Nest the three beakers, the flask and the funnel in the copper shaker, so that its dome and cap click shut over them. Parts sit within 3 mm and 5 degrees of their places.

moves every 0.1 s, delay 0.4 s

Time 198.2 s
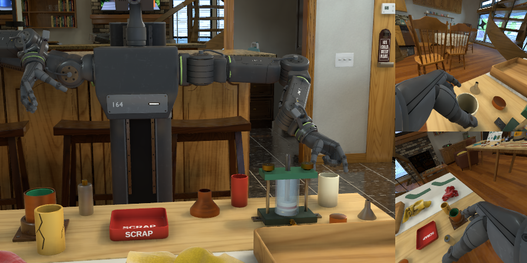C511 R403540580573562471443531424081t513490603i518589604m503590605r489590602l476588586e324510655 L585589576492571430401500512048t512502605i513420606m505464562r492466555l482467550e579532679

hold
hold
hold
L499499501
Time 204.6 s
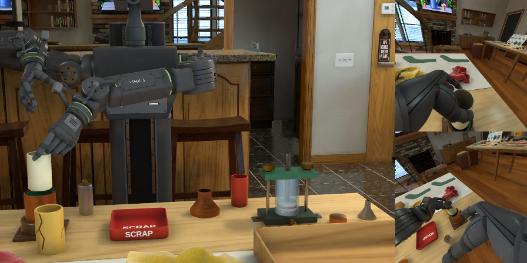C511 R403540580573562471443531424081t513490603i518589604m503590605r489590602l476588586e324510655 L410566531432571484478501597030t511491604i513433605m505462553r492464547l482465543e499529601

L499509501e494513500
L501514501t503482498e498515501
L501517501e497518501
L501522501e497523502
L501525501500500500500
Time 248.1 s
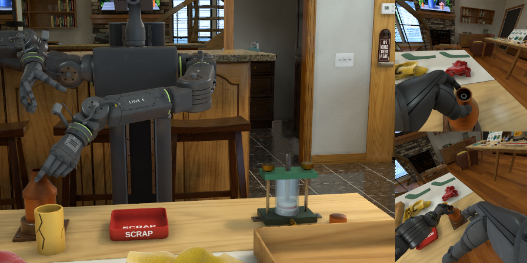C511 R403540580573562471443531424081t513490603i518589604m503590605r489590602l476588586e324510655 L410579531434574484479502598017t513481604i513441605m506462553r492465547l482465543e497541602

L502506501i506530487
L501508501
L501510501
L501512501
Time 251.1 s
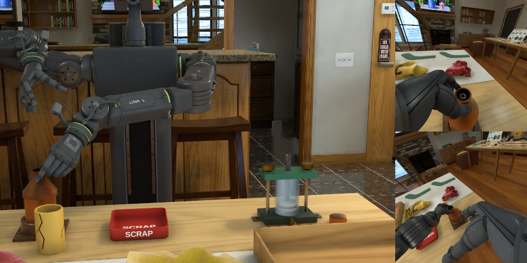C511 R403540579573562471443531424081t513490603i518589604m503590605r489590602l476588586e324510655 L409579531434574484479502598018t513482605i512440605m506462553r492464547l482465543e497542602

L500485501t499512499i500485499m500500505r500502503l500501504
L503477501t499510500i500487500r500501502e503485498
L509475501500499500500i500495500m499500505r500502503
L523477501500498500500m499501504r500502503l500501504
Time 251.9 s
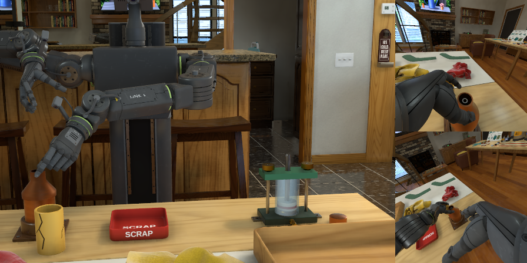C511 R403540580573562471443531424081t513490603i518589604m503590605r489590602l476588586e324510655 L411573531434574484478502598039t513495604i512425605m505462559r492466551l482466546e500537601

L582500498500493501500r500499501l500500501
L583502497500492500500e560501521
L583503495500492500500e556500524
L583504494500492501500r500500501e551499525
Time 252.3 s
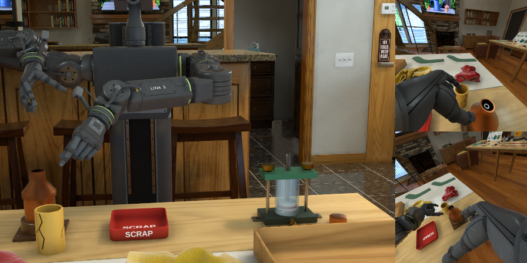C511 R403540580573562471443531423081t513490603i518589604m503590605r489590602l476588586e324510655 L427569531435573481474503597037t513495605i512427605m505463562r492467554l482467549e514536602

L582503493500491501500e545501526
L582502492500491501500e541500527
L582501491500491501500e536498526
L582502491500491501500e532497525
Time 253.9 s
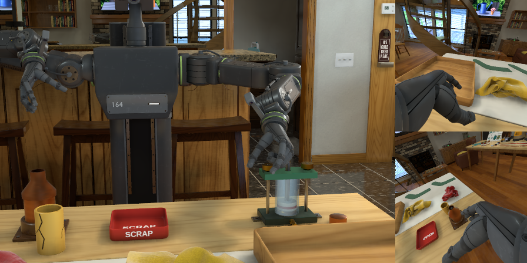C511 R403540580573562471443531424081t513490603i518589604m503590605r489590602l476588586e324510655 L537572522445570455437501578037t513494604i512427605m505463562r492467555l482467550e564534633

L566536529500492500500
L552541535500493500500
L536546539500494500500
L520544537
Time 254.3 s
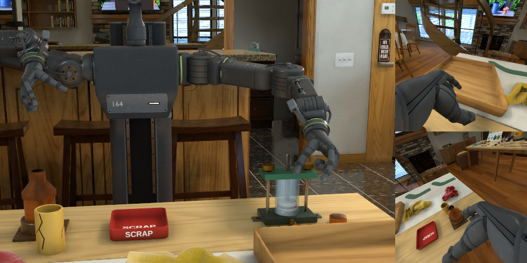C511 R403540580573562471443531424081t513490603i518589604m503590605r489590602l476588586e324510655 L564578525449570450431500572037t513494604i512427605m505463562r492467555l482467550e567536638

L507536530500497500500
L499524520
L497512511
hold
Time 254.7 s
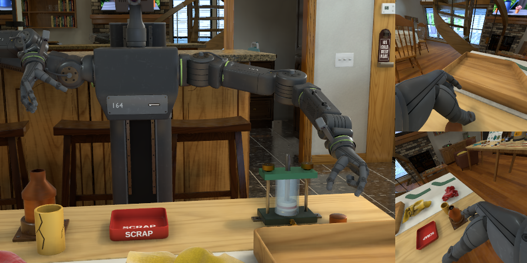C511 R403540580573562471443531423081t513490603i518589604m503590605r489590602l476588586e324510655 L583591535453569446425500566037t513494604i512427605m505463562r492467555l482467550e570542645

hold
hold
L499499501
L498501501
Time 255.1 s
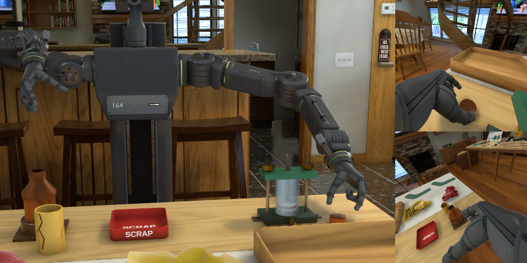C511 R403540580573562471443531424081t513490603i518589604m503590605r489590602l476588586e324510655 L585601543454569444423500564037t513494604i512427605m505463562r492467555l482467550e572544650

L496508498
L493515494500499500500
L493519494
L495518496
L498512499
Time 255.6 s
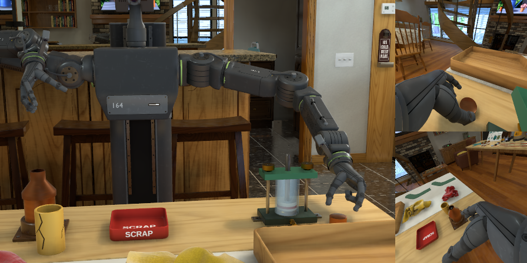C511 R403540580573562471443531424081t513490603i518589604m503590605r489590602l476588586e324510655 L585602543454569445423500564037t513494604i512427605m505463562r492467555l482467550e572544651

hold
hold
hold
hold
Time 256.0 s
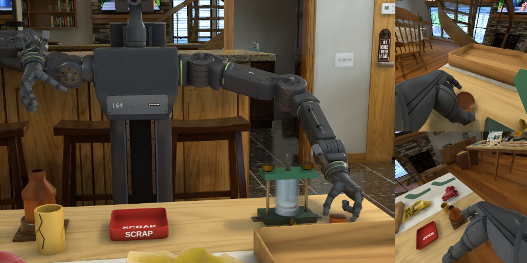C511 R403540579573562471443531424081t513490603i518589604m503590605r489590602l476588586e324510655 L583608541454569444423500563037t513494604i512427605m505463562r492467555l482467550e570547647

hold
hold
L498499500
hold
hold
L498499501
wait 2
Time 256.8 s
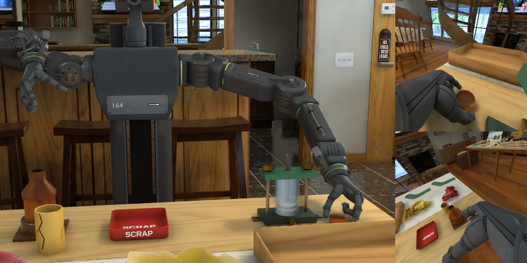C511 R403540580573562471443531424081t513490603i518589604m503590605r489590602l476588586e324510655 L583609541455569444423500563037t513494604i512427605m505463562r492467555l482467550e570548647

hold
L499498500t500495500i500507500
Lt500490500i500512500
L498498500t500489500i501513500
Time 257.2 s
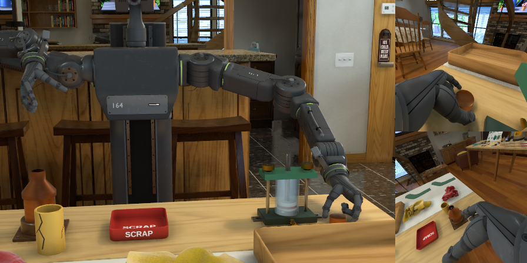C511 R403540580573562471443531424081t513490603i518589604m503590605r489590602l476588586e324510655 L582609541455569444423500563037t513494604i512427605m505463562r492467555l482467550e570547647

Lt500489500i501512500
Lt500501500i500501500
Lt501496499i501506499r500500499l500500499
Lt501489498i501512497m500500497r500500498l500500498
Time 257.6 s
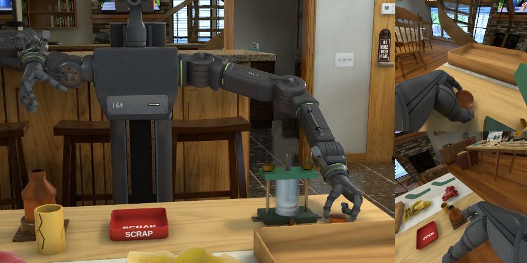C511 R403540580573562471443531424081t513490603i518589604m503590605r489590602l476588586e324510655 L582609541455569444423500563027t513488605i512435605m505463562r492467555l482467550e570547647

Lt501484497i502515496r500500497l501500498
L500495500l501500498e499496498
L500487499t501483497i502516497m500500497r500500498l501499498e501492499
L502475495500501500500r500500498e501490500
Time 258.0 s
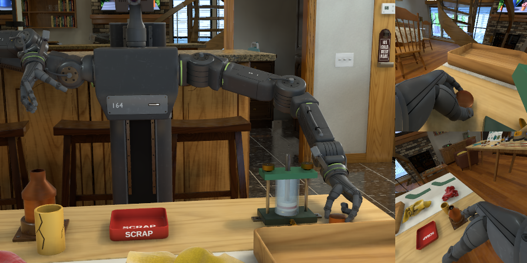C511 R403540580573562471443531424081t513490603i518589604m503590605r489590602l476588586e324510655 L582609541455569444423500563023t513486604i513438605m505463561r492467555l482467549e570547646

L504463488500502500500m500500497r500500498l500500498e500491496
L500450479500503500500i502516496m500500497r500500498l500500498e498488489
L489441472500504500500e495484486
L472438470500505500500m500500498r500500498l500500498e494479484
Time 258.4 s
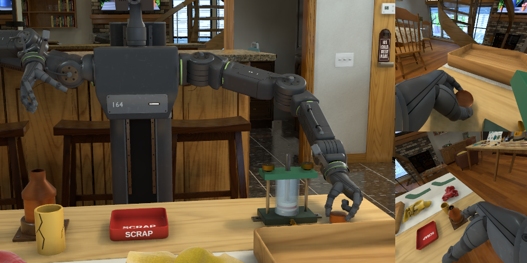C511 R403540580573562471443531424081t513490603i518589604m503590605r489590602l476588586e324510655 L582606540455569444423500563022t513486604i513439605m505463558r492467552l483467547e570546646

L454443472499506500500e494477485
L439453478499507500500t502483497i501516496m500499498r499499498l500499498
L428464484499507500500
L421474490500508500500
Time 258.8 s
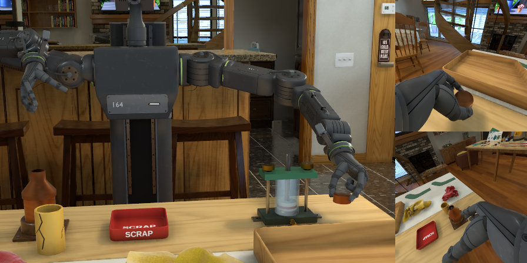C511 R404540580573562471443531424081t513490603i518589604m503590605r489590602l476588586e324510655 L580588532452570447425500567022t513486604i513439605m505463555r492467550l482467545e569540643

L418481494500508500500
L416486498500509500500r500499499l500499499e491496486
L415489501500509501500e489495483
L415492504500510501500
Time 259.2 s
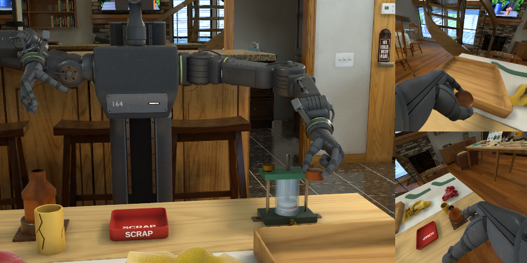C511 R403540580573562471443531424081t513490603i518589604m503590605r489590602l476588586e324510655 L561575525449569450430500572023t513486605i512439605m505462553r491466548l482466543e568535639

L416494506500510500500
L416496508500510500500
L416497509500510500500e479503476
L416497510499510501500e475503473
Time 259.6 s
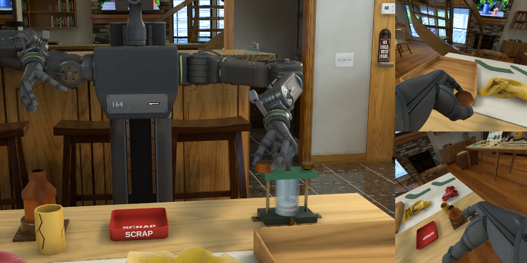C511 R403540580573562471443531424081t513490603i518589604m503590605r489590602l476588586e324510655 L533571524444570455438500578023t513486605i512439605m505462553r492465547l482465542e565533635

L416496510499510501500e471502471
L416496510500510501500e468502471
L416495510500510500500e463503470
L416494510500510500500e458501469
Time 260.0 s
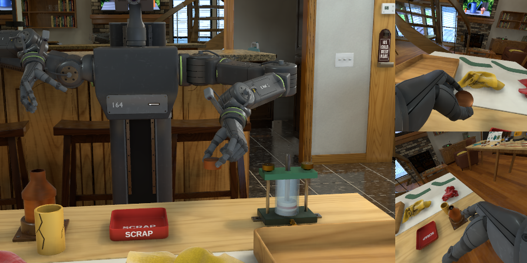C511 R403540580573562471443531424081t513490603i518589604m503590605r489590602l476588586e324510655 L504570526439570462447500585023t513486605i512439605m505462553r492465547l482465542e560534628

L417494510500510500500e454501470
L417493509500509500500e451499472
L417492507500509500500e446500474
L416491506499509500500e441498476
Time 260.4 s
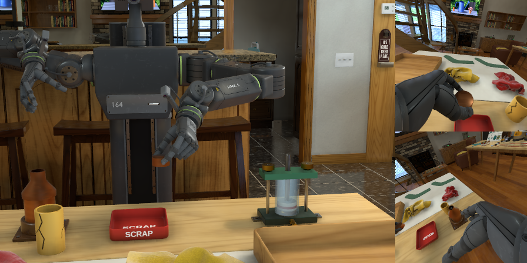C511 R403540580573562471443531424081t513490603i518589604m503590605r489590602l476588586e324510655 L475568529435569469457500590023t513486605i512439605m505462553r492465547l482465542e550534618

L416491504499508501500e436496479
L419495503500507501500
L423500500500507501500
L436506499500506500500
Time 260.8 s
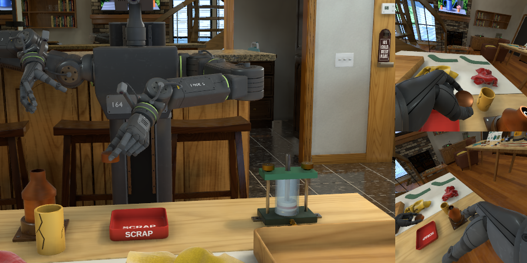C511 R403540580573562471443531424081t513490603i518589604m503590605r489590602l476588586e324510655 L447566531432570476467500594023t513486605i512439605m505462553r492465547l482465542e534534608

L453512499499504500500
L472513500
hold
hold
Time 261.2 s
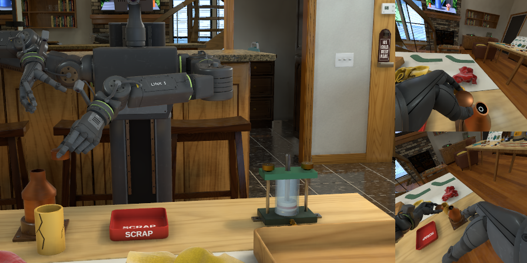C511 R403540580573562471443531424081t513490603i518589604m503590605r489590602l476588586e324510655 L419565531430569483476500597023t513486605i512439605m505462553r492465547l482465542e512534602

hold
L501500501
hold
hold
